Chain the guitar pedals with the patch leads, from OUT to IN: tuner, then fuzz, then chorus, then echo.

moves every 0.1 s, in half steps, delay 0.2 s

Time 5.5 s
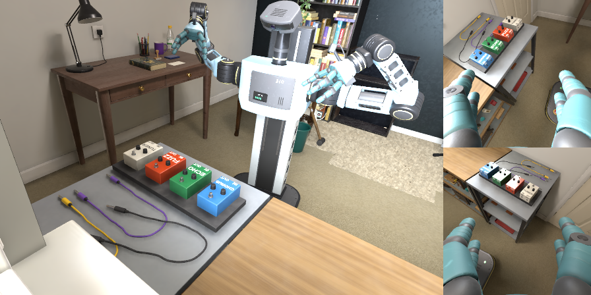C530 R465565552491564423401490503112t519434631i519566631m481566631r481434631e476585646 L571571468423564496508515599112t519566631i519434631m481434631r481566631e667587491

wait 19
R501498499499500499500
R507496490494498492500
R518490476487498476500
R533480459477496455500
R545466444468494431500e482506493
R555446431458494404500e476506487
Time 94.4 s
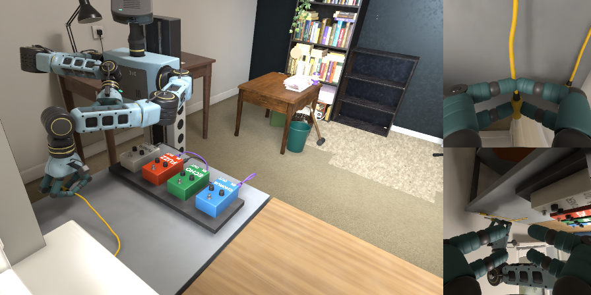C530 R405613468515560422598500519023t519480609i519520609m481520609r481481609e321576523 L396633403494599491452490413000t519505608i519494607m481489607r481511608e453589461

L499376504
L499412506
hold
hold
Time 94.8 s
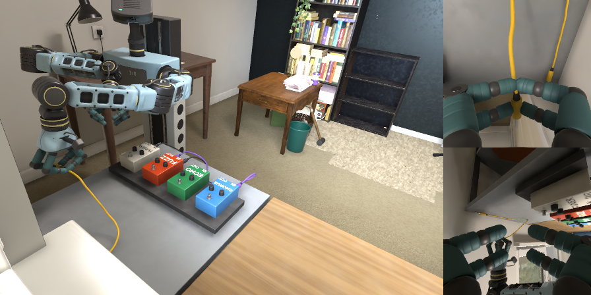C530 R405613468515560422598500519023t519480609i519520609m481520609r481481609e321576523 L396614403494599491452490413000t519505608i519494607m481489607r481511608e448580463

hold
L502498502
hold
B500500501
B498504509
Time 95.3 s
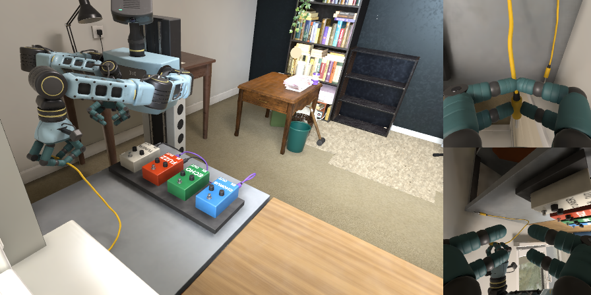C530 R405613468515560422598500519023t519480609i519520609m481520609r481481609e321576523 L396612403495599491452490413000t519505608i519494607m481489607r481511608e448578463

B496511523
B492518540
B489524554
B487529565
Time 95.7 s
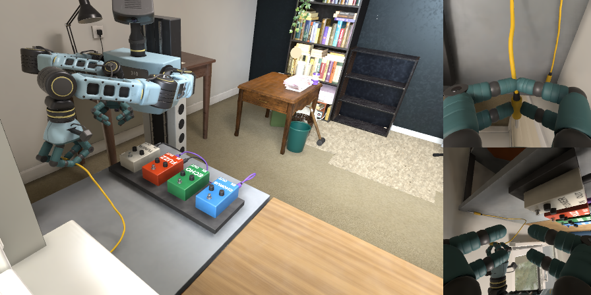C530 R414613467520560423597500525023t519480609i519520609m481520609r481481609e328576518 L410612402496599491457490410000t519505607i519494607m481489607r481511608e458578465

B486531570
B486531570
B487529566
B489525558
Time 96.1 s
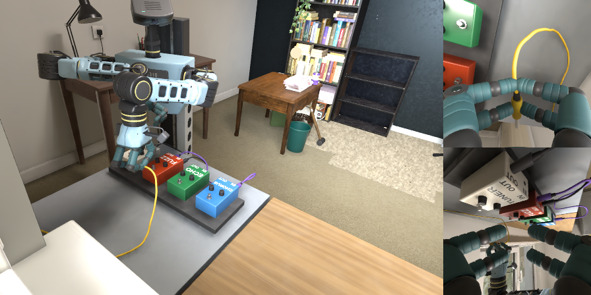C530 R449613469535560428590500543023t519480609i519520609m481520609r481481609e354576502 L457612404497599490475490404000t519505607i519494607m481489607r481511608e492578476

B491520546
B494513530
B498506513
hold
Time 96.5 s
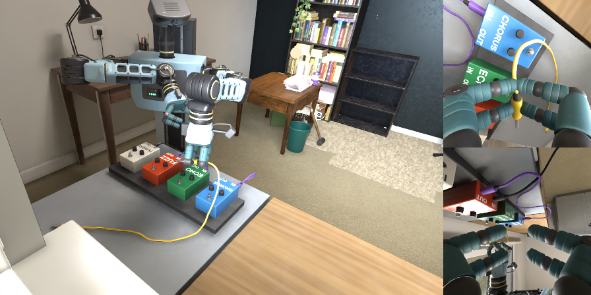C530 R473613475544560433583500555023t519480609i519520609m481520609r481481609e374576494 L490612412498599490489490401000t519505607i519494607m481489607r481511608e514578487

hold
hold
hold
hold
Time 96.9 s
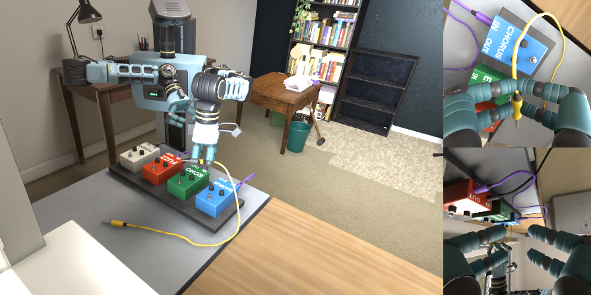C530 R472613475545560434583500556023t519480609i519520609m481520609r481481609e374576494 L490612412499599490489490401000t519505607i519494607m481489607r481511608e514578487

hold
hold
L506474512493492500500
L517452524483484500500
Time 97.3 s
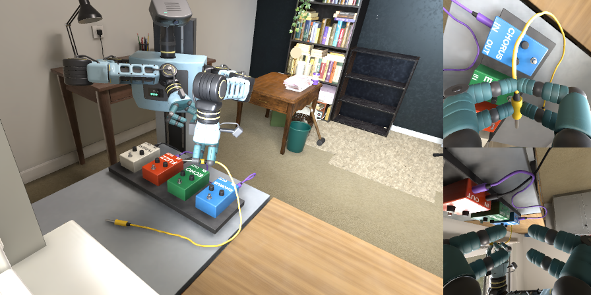C530 R473613475545560434583500556023t519480609i519520609m481520609r481481609e374576494 L490612412498599490489490401000t519505607i519494607m481489607r481511608e514578488

L535442544467474501500
R498498499 L551450563453466504500
R491502481506506502500 L564466577444460507500
R484506457513516502500 L570480588443456511500
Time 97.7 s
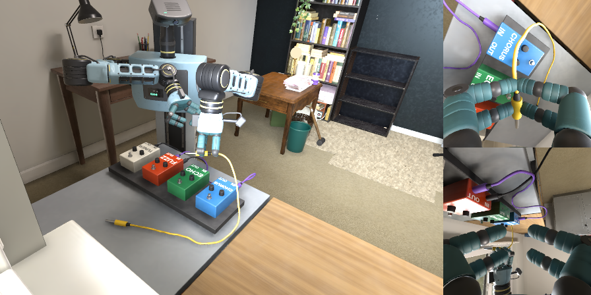C530 R473613475545560434583500556023t519480609i519520609m481520609r481481609e374576494 L495605416500597476500476403000t519505607i519494607m481489607r481511608e529578493

R472510429524530504500 L577496599454448517500
R465512407531542507500 L583514605471440521500
R462514397535550510500 L581546596490434525500
R460516394536556511500 L573576583506432523500m500519483
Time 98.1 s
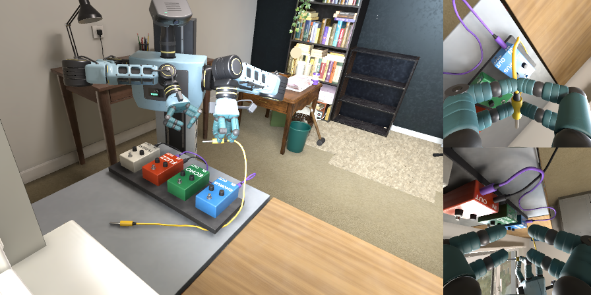C530 R470614466535568435589497545023t519480609i519520609m481520609r481481609e374577494 L507603429504587451527452417000t519505607i519495607m481489607r481511608e552583510

R461518392534558511500 L557602562523432519500
R460522394528558512500 L539616545535436513500
R466530413519548511500 L526628528539440508500
R473536437511536508500 L516634516533444501500
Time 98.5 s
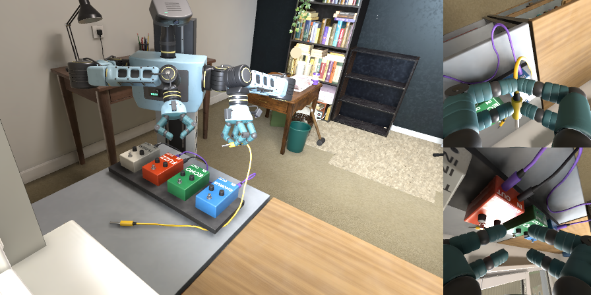C530 R463617449512581442599497516023t519480609i519520609m481520609r481481609e381578493 L517617440510591459560462430000t519505607i519495607m481489607r481511608e558588519

R484528464507522505500 L505622503523460499500
L495600494
L491564491e488512482
hold
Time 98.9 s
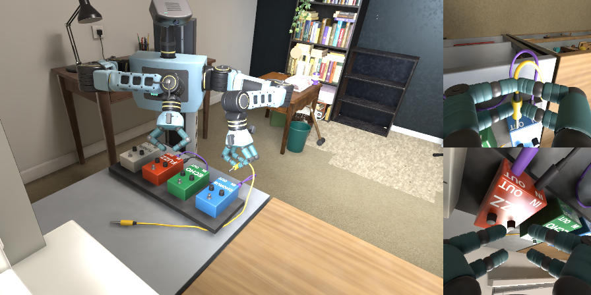C530 R460622441500584446600500500023t519480609i519520609m481520609r481481609e387580493 L519636442517596477576472442000t519505607i519495607m481489607r481511608e556593515

hold
hold
hold
hold
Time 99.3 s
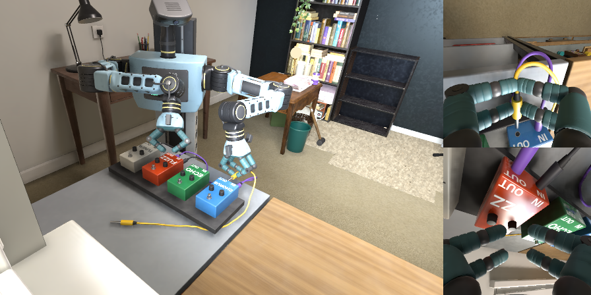C530 R460622441500584446600500500023t519480609i519520609m481520609r481481609e387580493 L518641441518596478577472442000t519505607i519495607m481489607r481511608e555593514

R495512504 L490498493501496498500
R494526505497500500500e496502499 L484498484501492498500
R494536505e497510498 L481498479
R495538504 L479498478
R498538503500500500500 L480498476500498500500
